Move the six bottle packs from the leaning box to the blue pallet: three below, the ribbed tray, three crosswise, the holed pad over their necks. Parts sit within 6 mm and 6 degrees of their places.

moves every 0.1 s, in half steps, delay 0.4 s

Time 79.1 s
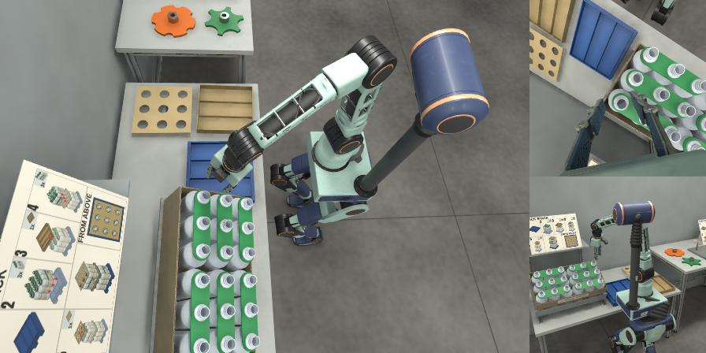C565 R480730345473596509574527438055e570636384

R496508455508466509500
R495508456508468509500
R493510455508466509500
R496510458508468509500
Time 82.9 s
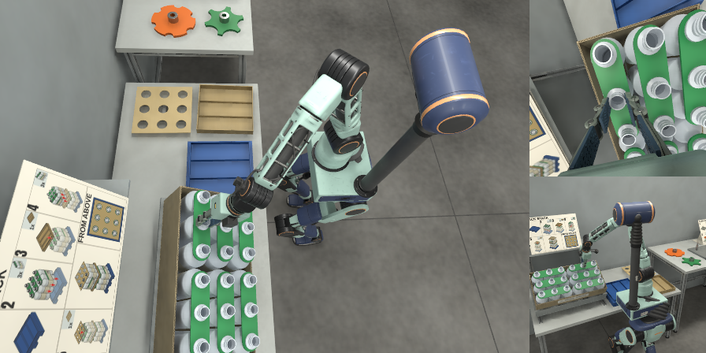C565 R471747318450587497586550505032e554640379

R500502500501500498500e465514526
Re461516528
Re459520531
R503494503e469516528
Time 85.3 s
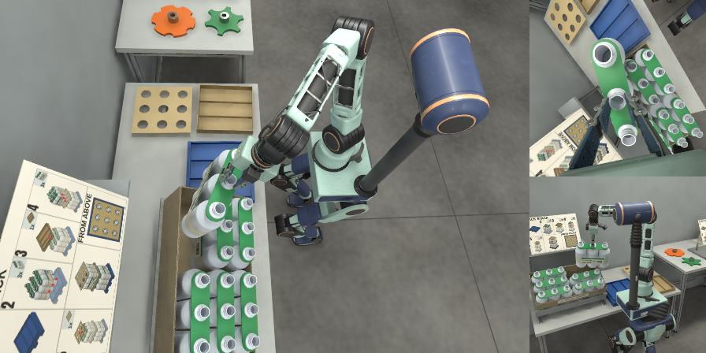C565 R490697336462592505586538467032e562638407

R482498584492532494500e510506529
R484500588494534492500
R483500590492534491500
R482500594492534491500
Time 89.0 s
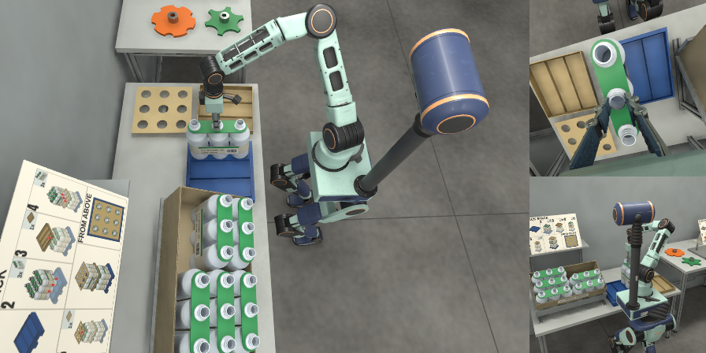C565 R473763423500600500505500400032e551663449

hold
hold
hold
hold
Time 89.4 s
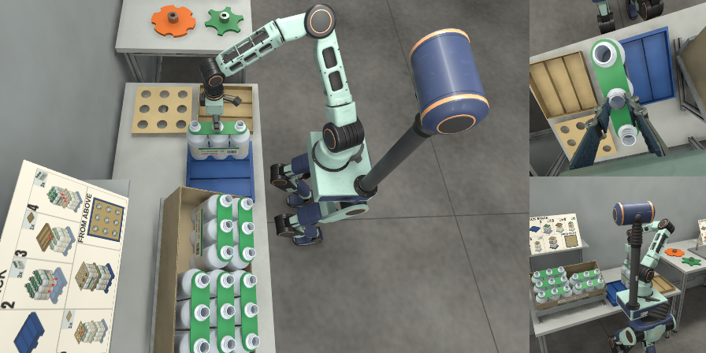C565 R473764423500600500505500400032e551663449

hold
hold
hold
R499476502
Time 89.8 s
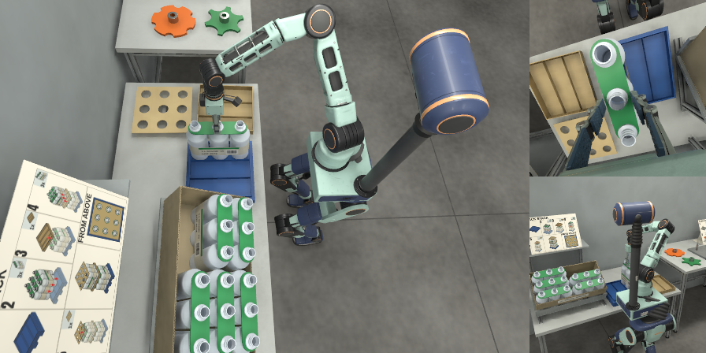C565 R473765423500600500505500400055e551663449

R500452497502498501500e514486493
R507436479503492503500
R513436462505484504500
R520454441506474505500
R523478428508470506500e516474474
R523490423508466509500e514478477
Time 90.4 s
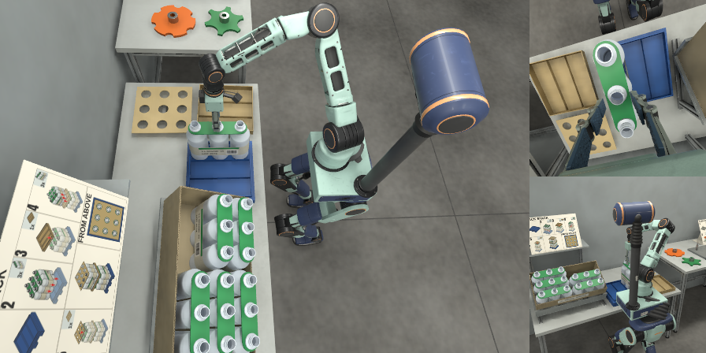C565 R473758422499600501507501400055e552661448

R524492424506466508500e513480475
R525492422506466508500e509480474
R524492421508466509500e508482475
R523492423506468508500
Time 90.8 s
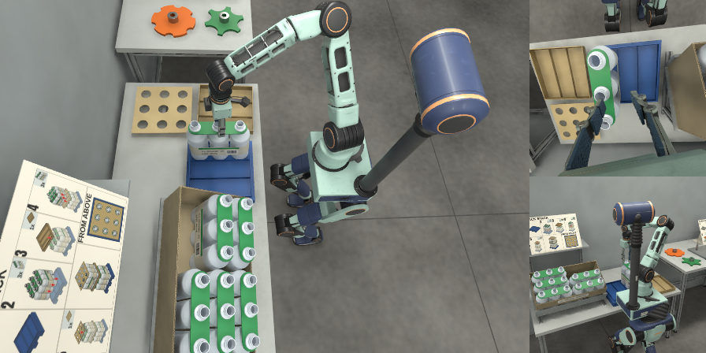C565 R477749408494600506526507404055e557654442

R523492423506466508500
R524490421508466509500
R524490424506466508500
R524490424506466508500
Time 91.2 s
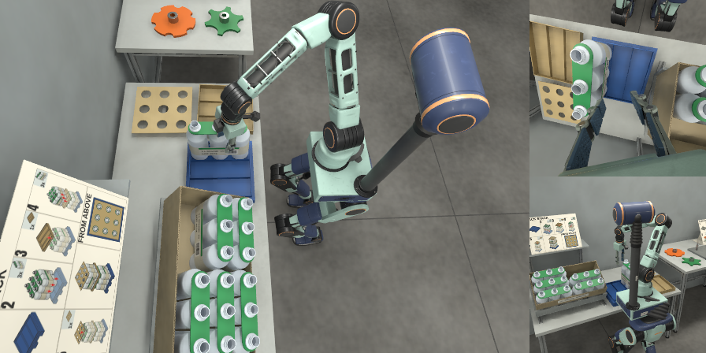C565 R483747391485598509549516414055e560649435

R523492423506466508500
R524492421506468508500e487492471
R523492423506468508500
R520494423508466509500
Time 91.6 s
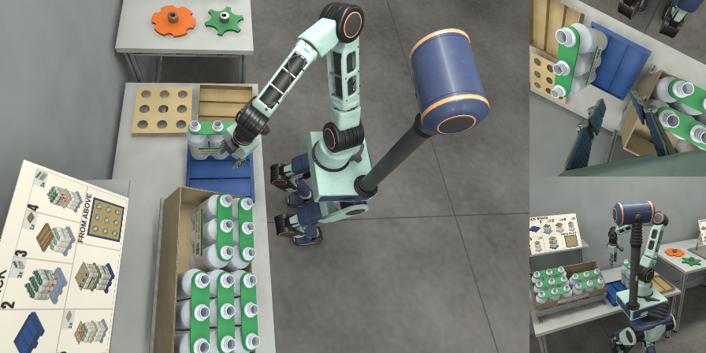C565 R488745374475596510568525431055e561646429

R517498420508464509500
R510502422506466508500
R507504423506468508500
R504508420508466509500
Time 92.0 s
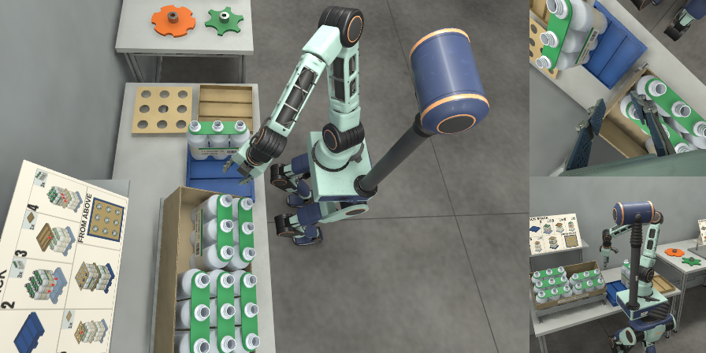C565 R493743357466594508581533452055e559643421

R498512421508466509500
R496514424506468508500
R493516430504470508500e467508462
R493514445502476507500
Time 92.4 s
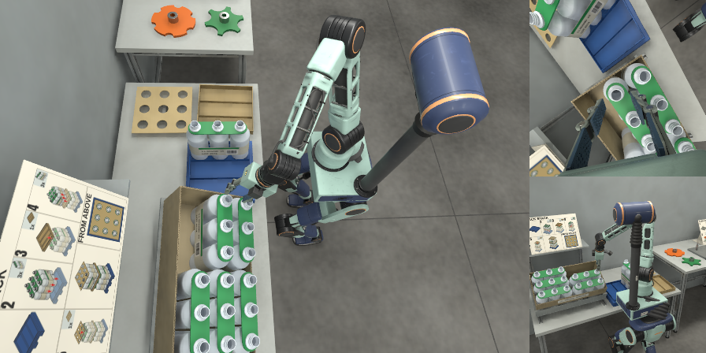C565 R496744339458591505588542477055e558640409

R495508465502484504500
R497504482
hold
R500500500
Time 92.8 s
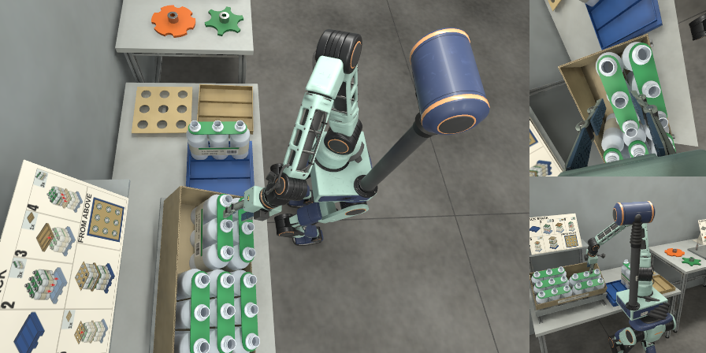C565 R495747323452588499588548500055e553639396

hold
hold
hold
R490520500
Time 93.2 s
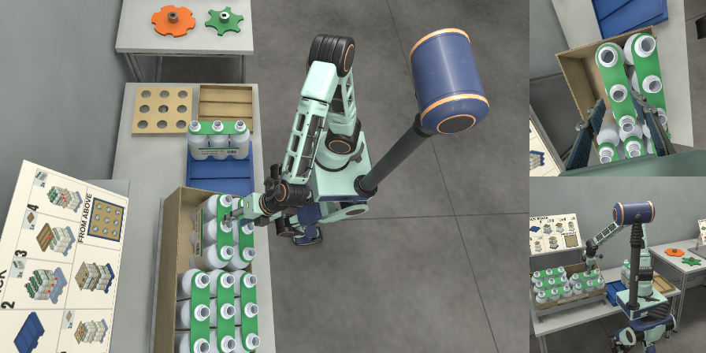C565 R494748320451587497587549505055e550641394

R481538497
R477544496
R481536497
R490520500
hold
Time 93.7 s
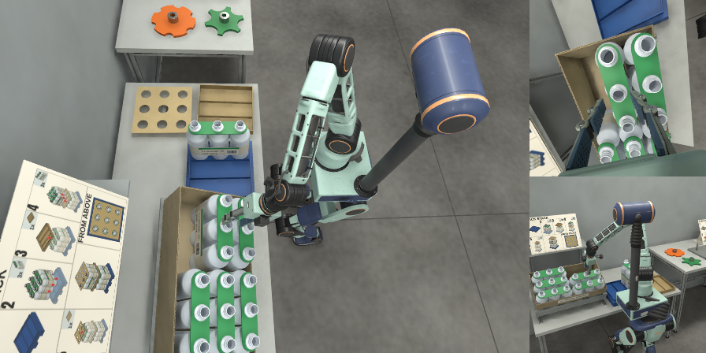C565 R494750320451587497587549504055e548641393

hold
R500500500
R500500500500500503460
R500500500500500503460
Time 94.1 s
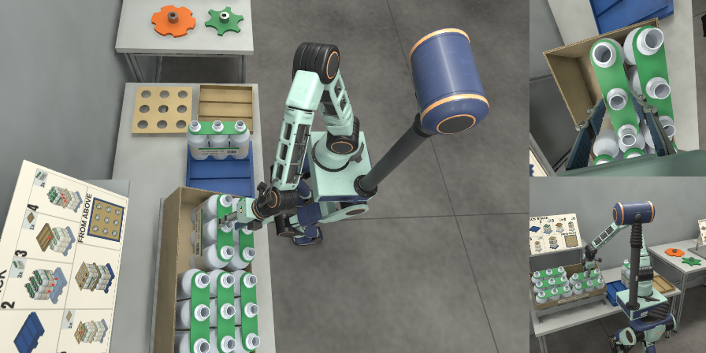C565 R490757319451587497587549505055e541645391

R500500500500500500460
R500500500498500499460
R500500500500500500468
hold
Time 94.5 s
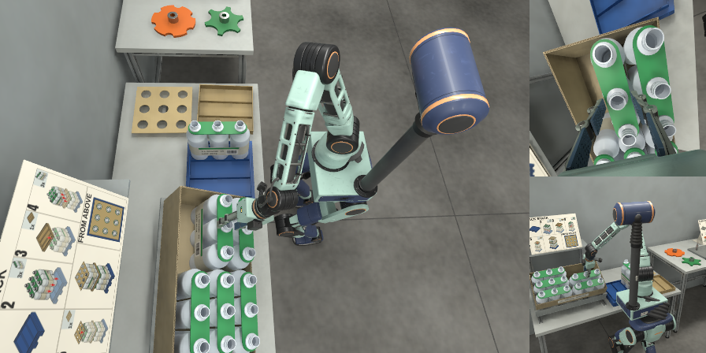C565 R490757319450587497587550505054e541645391

R503496500
R513480500
R526456500e543480514
R540432502e569472521
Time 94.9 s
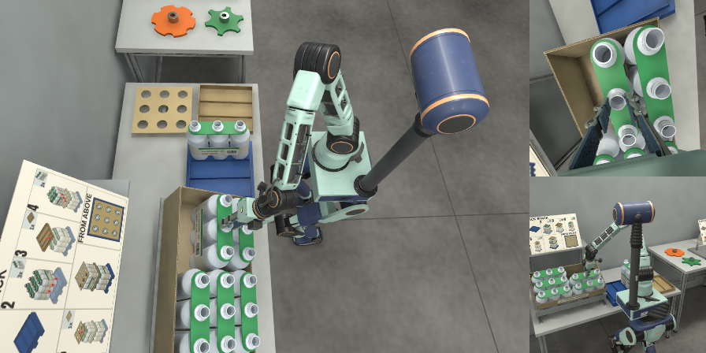C565 R490757320450587497587550505032e541645391

R549416504500500500500e590468523
R553416502e566480534
R550420502e519498547
R550416502501500498500e480512559
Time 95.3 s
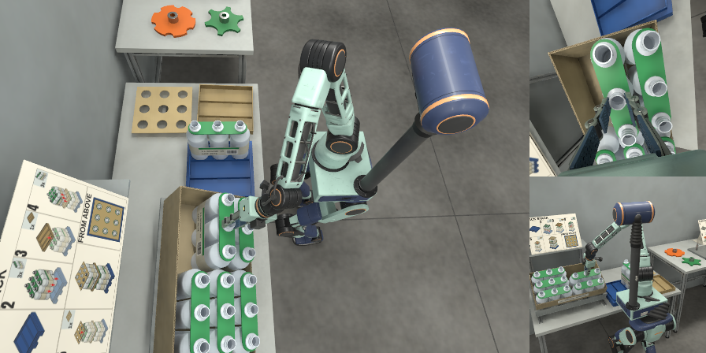C565 R492753319450587497587550505032e546642392

R551408504e470516555
R545406506498506496500
R534402510497516495500
R511414515495526493500
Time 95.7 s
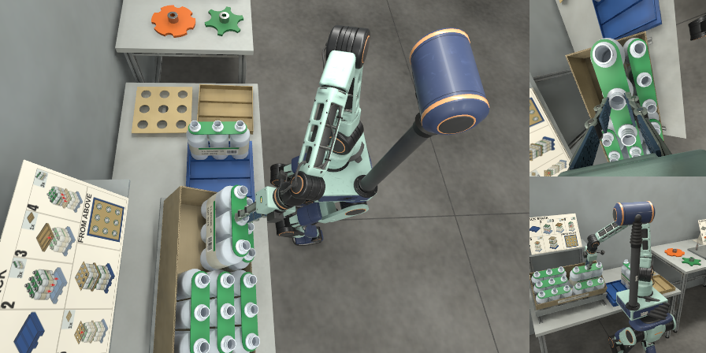C565 R503734320450586497586550504032e559638400

R492432519491532492500
R478446526491536492500
R473456532491536492500
R472468537491534492500
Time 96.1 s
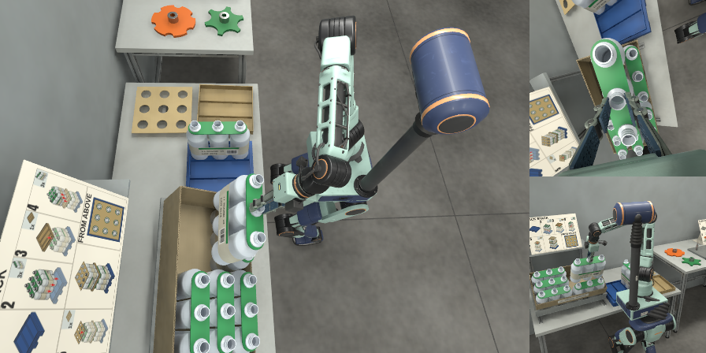C565 R513713322452588499588548499032e555641409

R469474544492536494500
R466480550491536492500
R465486552491534492500
R464492559494534492500e517500514
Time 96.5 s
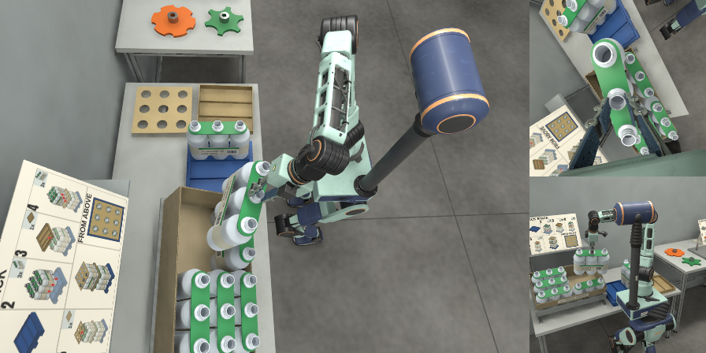C565 R510701327460591504588540474032e556641410

R465494562494536492500e521498512
R463496563494536492500e510502516
R459496568491534492500e503506521
R464496569491534492500e502506523
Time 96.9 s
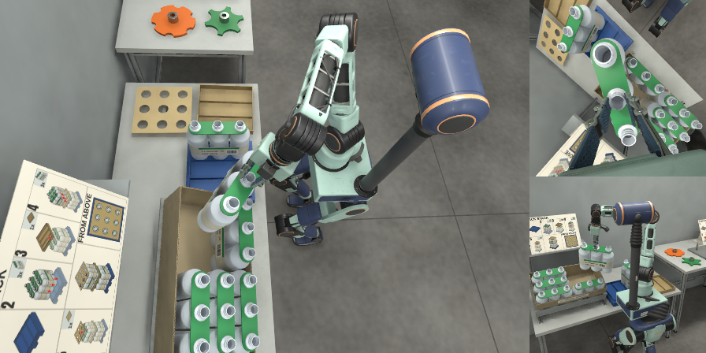C565 R503697338468594508580531448032e556642414

R464496572492536491500e499506520
R463498573492534491500e496506517
R462500575494534492500e496508517
R463498579494536492500
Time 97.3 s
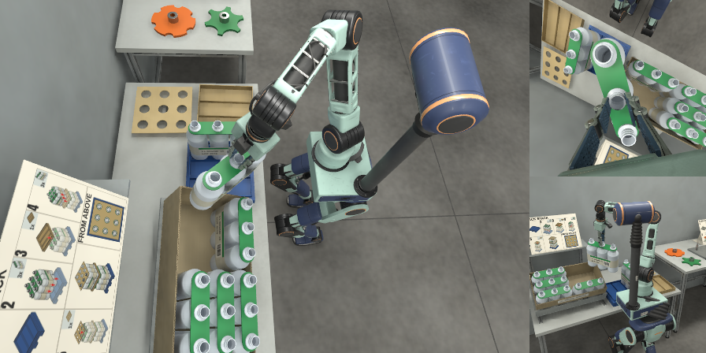C565 R494696352478597509565522427032e558642418

R463498579492536491500
R465502580491536492500
R466506578492534494500
R470526577495530493500e485518527
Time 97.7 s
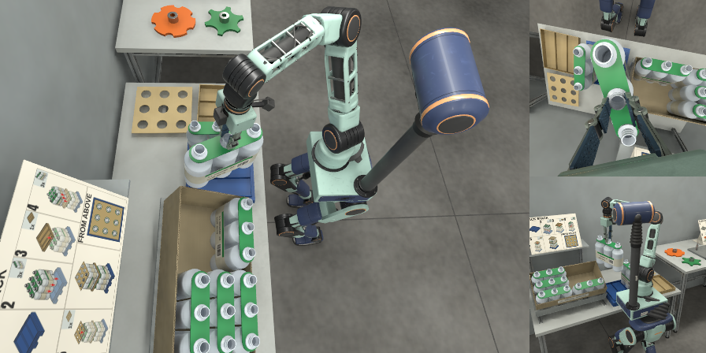C565 R486695368487599507544512411032e558644422

R474552569495528493500e486522535
R483578548497518495500e495520535
R494598523e499518530
R499604504e500516526
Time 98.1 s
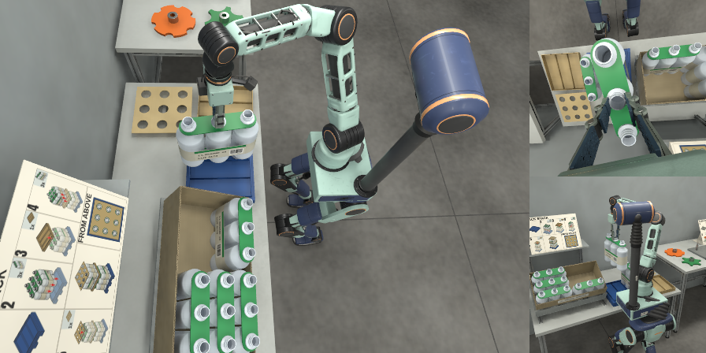C565 R478696386496600502519503402032e556646426

R500606503e494518526
R499606504e490520525
R499608504e484522523
R500602503e481524520
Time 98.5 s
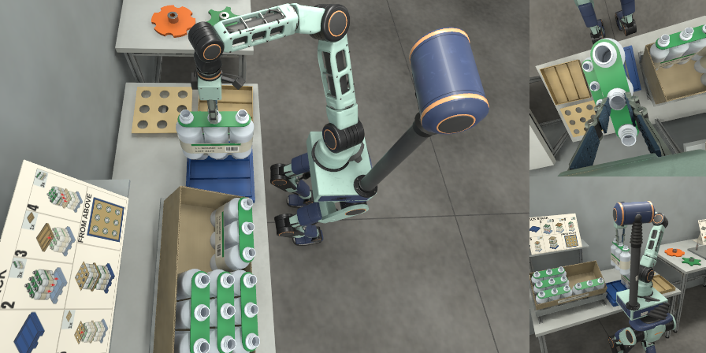C565 R474713396500600500505500400032e553651434

R500598503e478524521
R500578503e480520515
R502556501e485516511
R503530500500502500500
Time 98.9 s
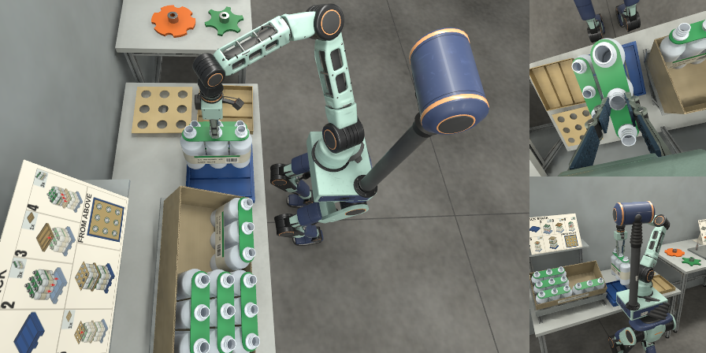C565 R474737397500600500506500400032e551655439

R500510500
R500500500500500500500
hold
hold
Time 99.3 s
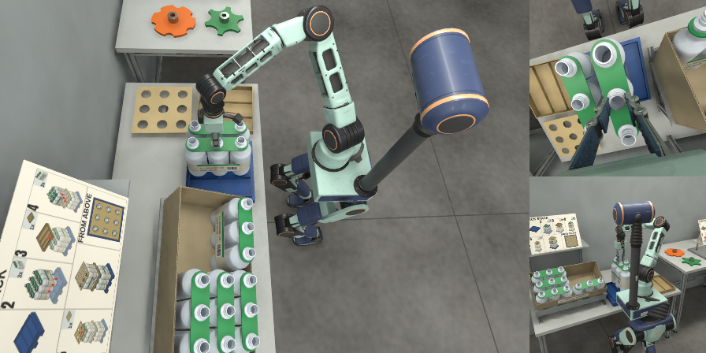C565 R474755398500600500506500400032e546660442

R500504510
R499514520
R499522520498500499500
R500526510
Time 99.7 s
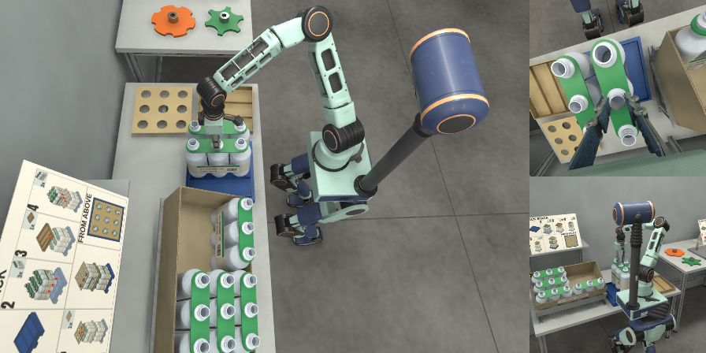C565 R474756398500600500505500400032e546660442

R500526503
R500524500
R500516500
R500506500
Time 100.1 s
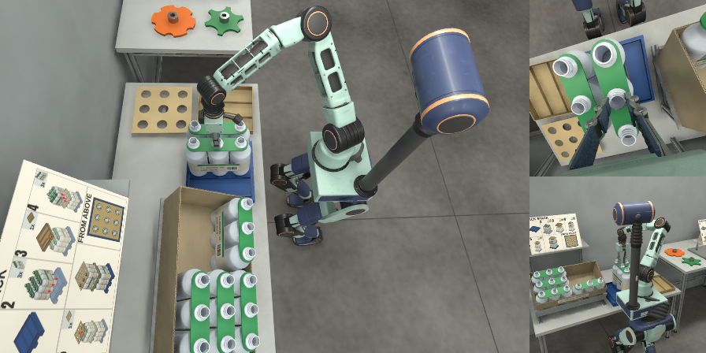C565 R474760401500600499505499400032e546662444

hold
hold
R500500500500500500523
hold
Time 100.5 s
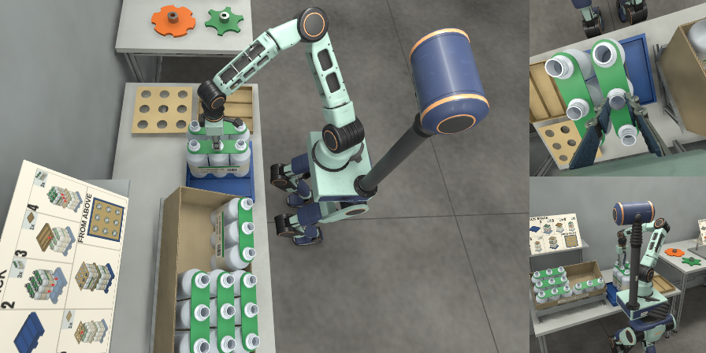C565 R474764401501600500505499400032e544663445

hold
hold
hold
hold
R500476500e507496501
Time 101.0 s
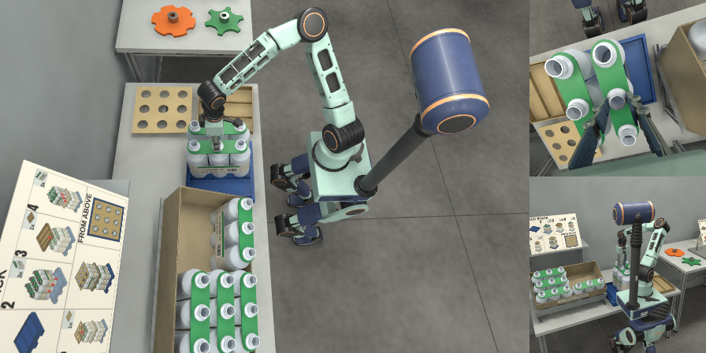C565 R474764401501600500505500400043e544663444

R503452497500498500500e518488497
R513440485503492503500e526476488
R523442469505482504500
R534464456508474506500
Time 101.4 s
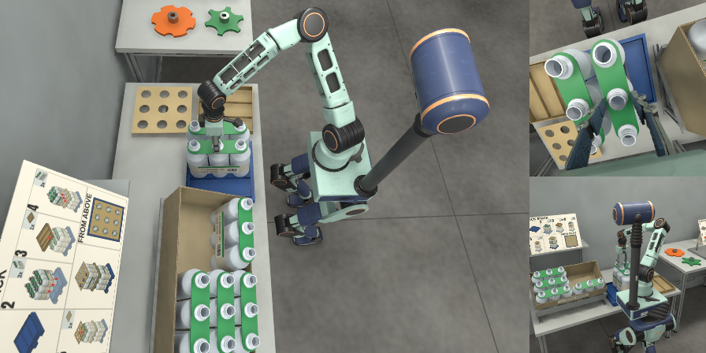C565 R474764401501600500505499400055e544663445

R541488448508470506500
R543500442508466509500
R543502442508466509500e514484486
R544502443506466508500
